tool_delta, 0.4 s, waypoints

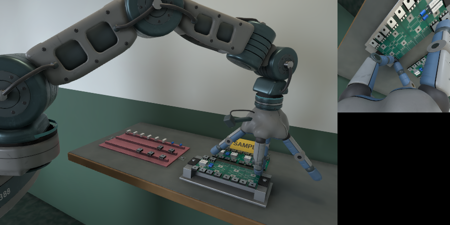R 240 286 537, 4 100 6, 51 -7 86, 6, tips 0 -12 157, 121 0 141, 0 13 157, -122 0 140. Base. Camera 341, 1 27 96, 100 -3 0

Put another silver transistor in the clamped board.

R500500500499500500507t500496501i502500497m500503501r498500498 B500500500
